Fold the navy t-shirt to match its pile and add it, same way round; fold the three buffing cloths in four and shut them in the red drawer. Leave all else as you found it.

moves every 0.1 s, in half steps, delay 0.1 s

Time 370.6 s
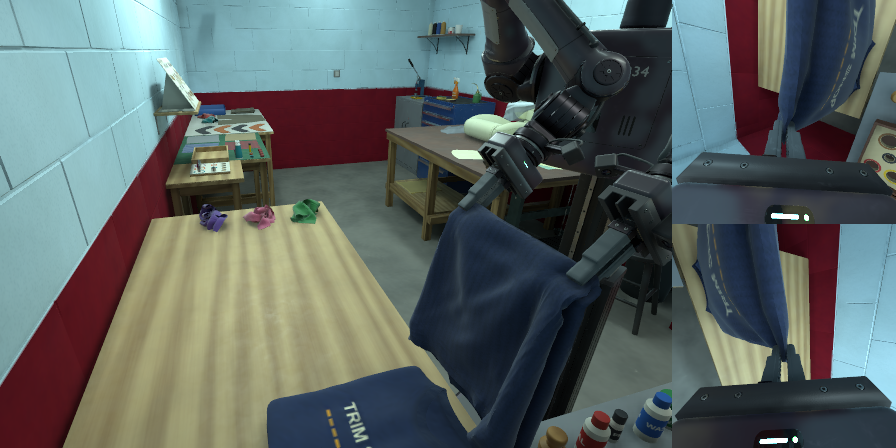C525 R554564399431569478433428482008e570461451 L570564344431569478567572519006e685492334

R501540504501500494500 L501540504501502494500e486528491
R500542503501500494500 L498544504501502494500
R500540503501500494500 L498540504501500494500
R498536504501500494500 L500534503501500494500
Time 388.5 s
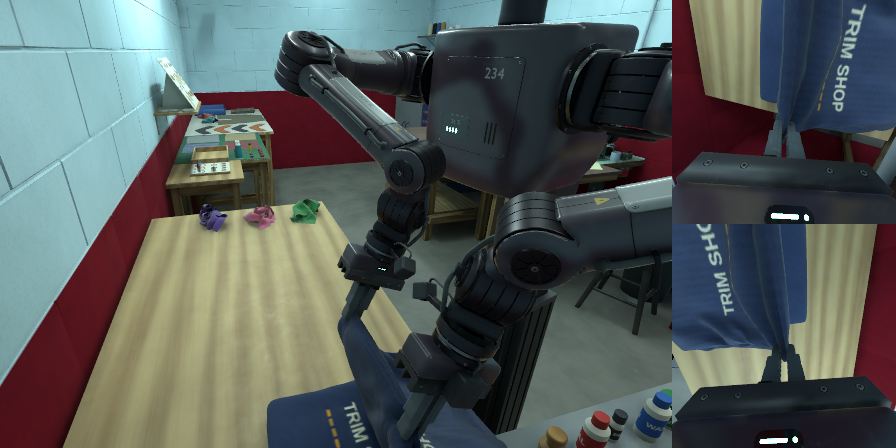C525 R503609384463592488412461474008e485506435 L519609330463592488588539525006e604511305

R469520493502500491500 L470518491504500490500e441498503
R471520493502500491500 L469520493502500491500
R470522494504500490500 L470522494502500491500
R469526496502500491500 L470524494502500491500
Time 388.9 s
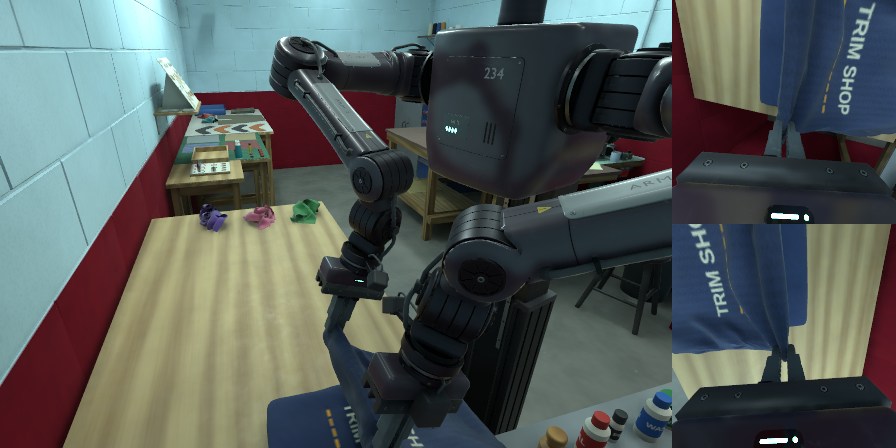C525 R496614382470595490409468473008e481508439 L512614327469595490591532526006e592511306

R471528496501500490500 L471526493502500489500
R473530494501500490500 L473530494502500489500
R473530494502500491500 L473530494502500491500
R474530496502500491500 L474530496502500491500
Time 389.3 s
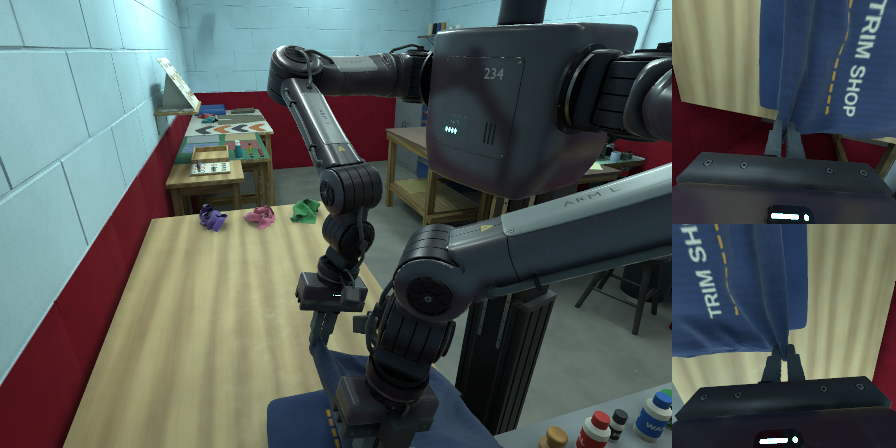C525 R489620380477597492407475473008e480512442 L505620325477597493593524527006e581513308

R473530494502500491500 L474530496502500491500
R471532496502500491500 L474530496502500491500
R473530494504500490500 L473530494504500490500
R474530496502500489500e508520488 L473530494502502489500
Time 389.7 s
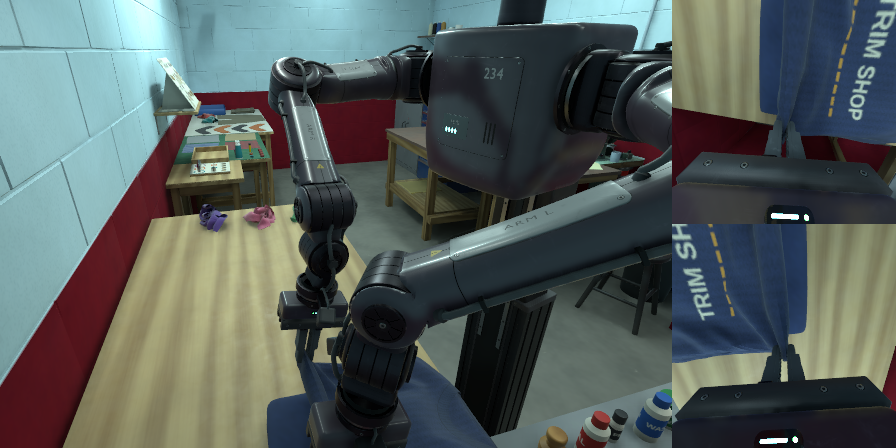C525 R483628379483598495406483472008e480517442 L499628324483598495595517528006e571517312

R474530496502500489500 L474530493502500489500
R474528496502500489500 L476528494502500489500
R476528494502500489500 L474526496504500487500
R474528496505500488500 L474528496504500487500
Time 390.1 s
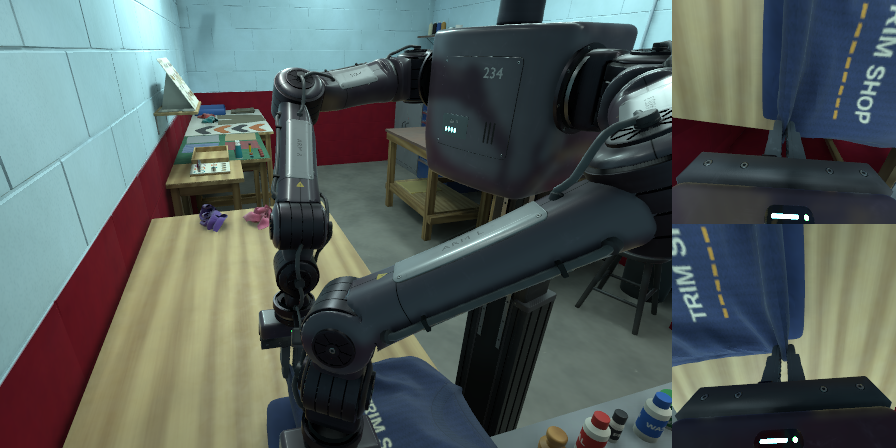C525 R477635377492600497404492472008e482522440 L493635322492600497596508528006e560522318

R471528496505502488500 L473528494504500487500
R473528494502502489500 L476528494502500489500
R476528497502500489500e537550469 L478528494502500489500
R480524498504500490500e548552465 L487528494502500489500e444558600
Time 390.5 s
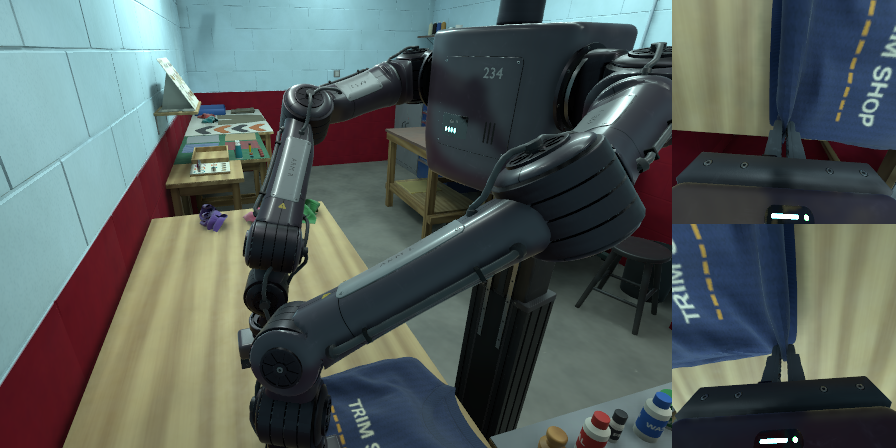C525 R471641375502600501404502473008e486529435 L487642320502600501596498528006e548530330

R487518499501500493500e546546464 L486516498501500493500
R490508502500500497500 L486502501500500497500
R496504504501500499500 L494498503
R499500504 L500498503
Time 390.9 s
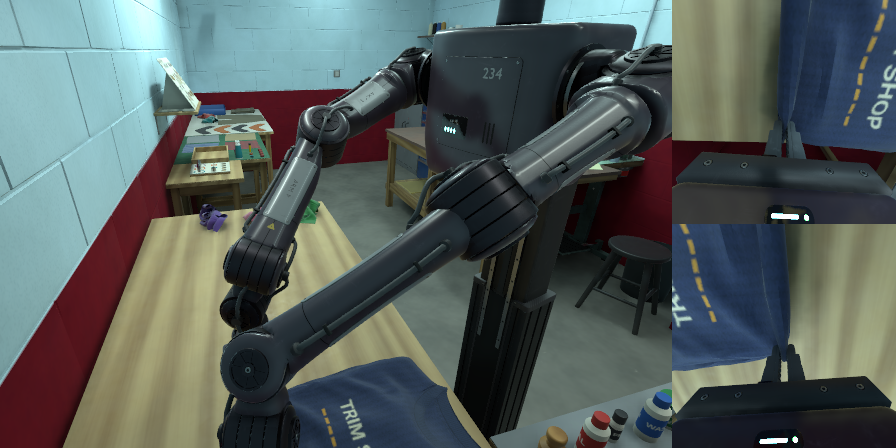C525 R467646374508600502404508472008e494537429 L483646319508600503596491527006e539541349

hold
R503498506 L507498501500500500500
hold
hold
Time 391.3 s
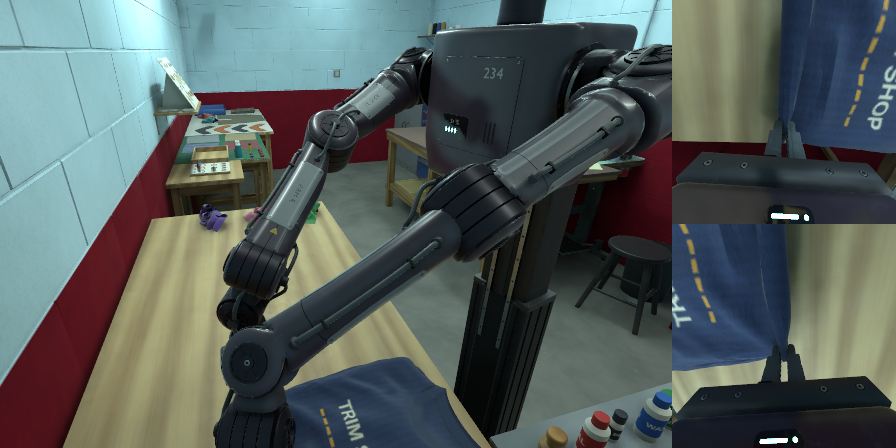C525 R466646373508600503404509472008e497538427 L482646319509600503596491527006e538542351

hold
L507496504
R505496507
R505496510
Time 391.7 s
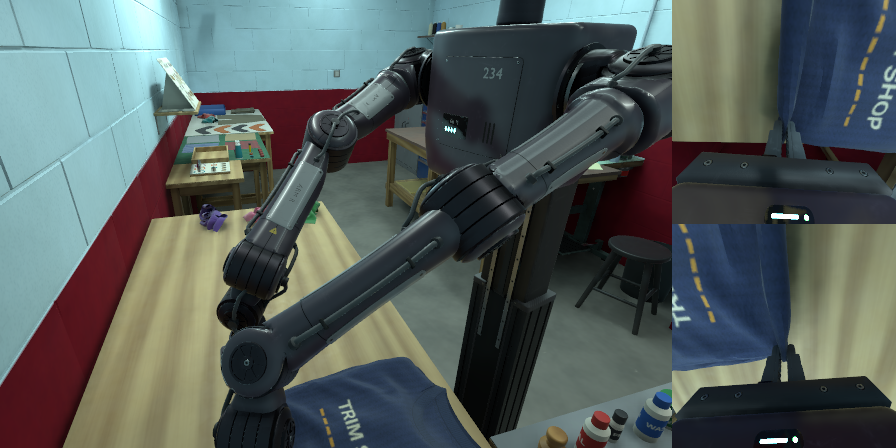C525 R466646373508600503404509472008e497538427 L482646319509600503596491527006e538542351

hold
hold
hold
hold
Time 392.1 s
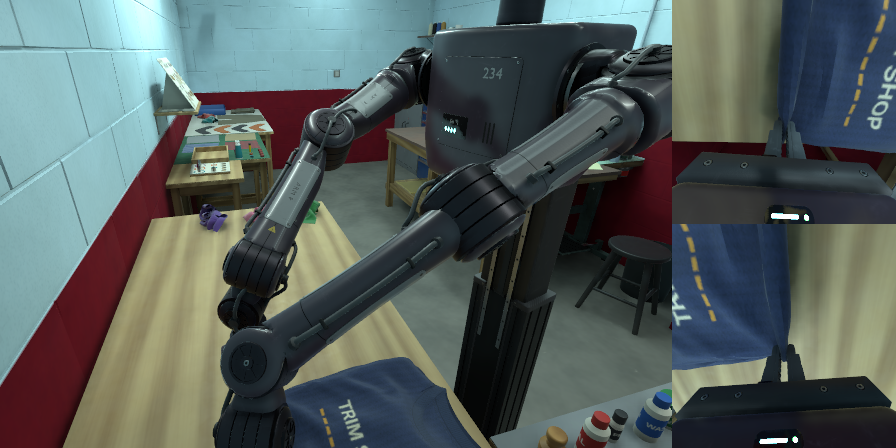C525 R466646374508600503404508472008e495538428 L482646319509600503596491527006e538542351

R505500507 L509498505
R507502507 L512502505499500501500
R509506508499500501500 L514506505
R512508508 L517506505499500501500
R510506507 L519506506499498501500
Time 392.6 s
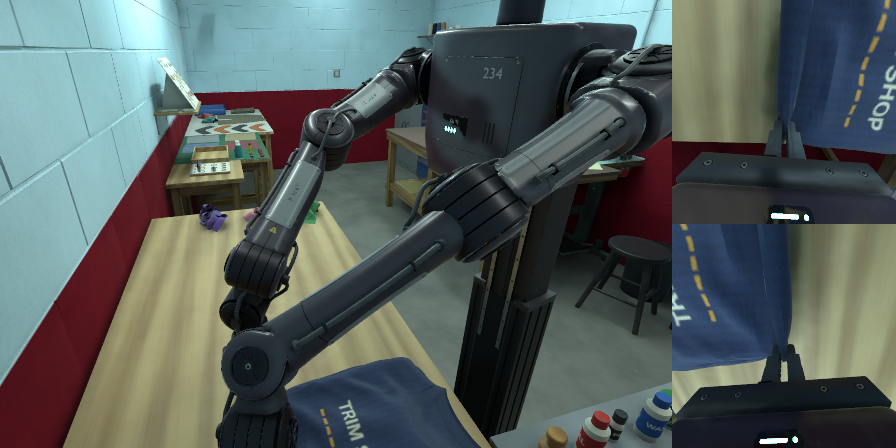C525 R467647374507600502404508472008e495538429 L482647319508600502596492527006e539542350

R510504504 L519508506
R507502504499500501500 L516506504500500500500
hold
hold
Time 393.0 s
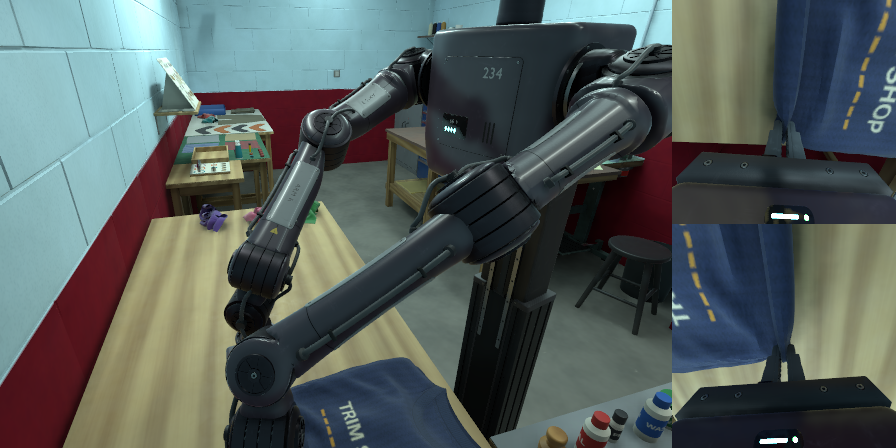C525 R468648375507600502404507472008e494538430 L483648319507600502596493528006e540541346

hold
L506496503500500500500
hold
R504500504 L507498504
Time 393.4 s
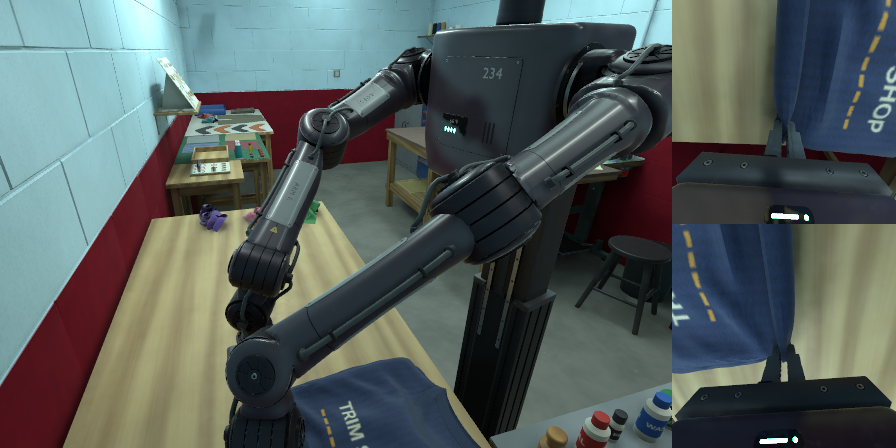C525 R468648375506600502404507472008e493538430 L483648319506600502596493528006e540540346

hold
L506496503
hold
hold
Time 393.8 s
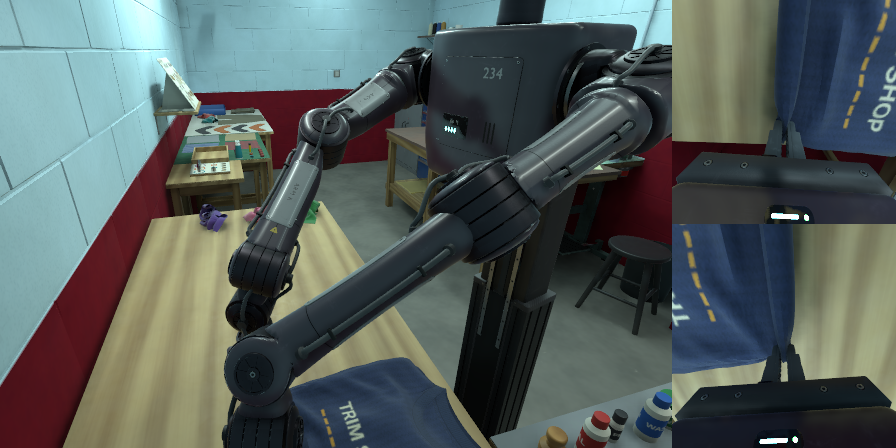C525 R468648375506600502404507472008e493538430 L483647319507600502596493528006e540540347

hold
R504500504500500500538 L507498504500500500540
L510500504
L514504505499500501500
L513504504
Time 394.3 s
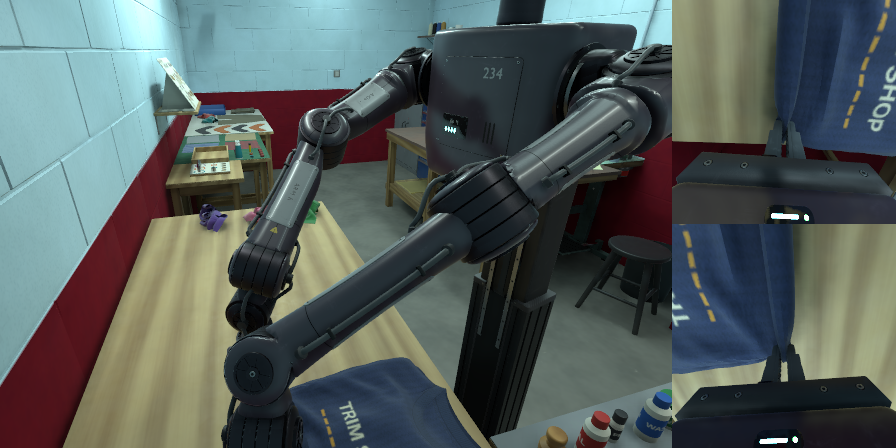C525 R468648375506600502404507472008e493538430 L483648319507600502596493528011e540541347

hold
hold
hold
L509496505
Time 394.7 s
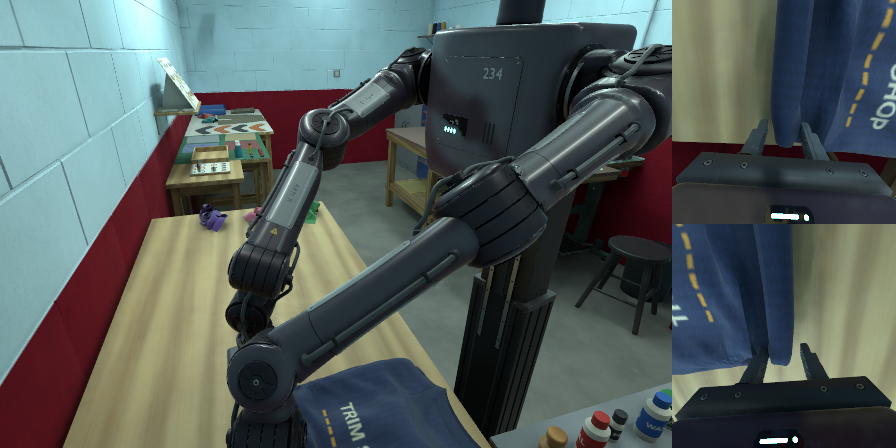C525 R468649374506600502404507472046e494538430 L484649319506600502596494528045e540540345

hold
R504498504 L510498504
hold
R504498504501500499500 L510496504
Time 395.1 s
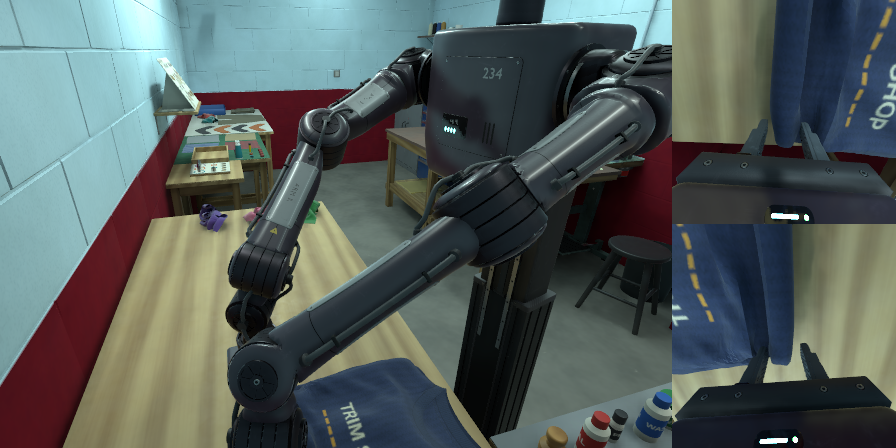C525 R468649374506600502404507472046e494538430 L484649319506600502596494528045e541540345

hold
hold
hold
R503496506499500501500 L507496504
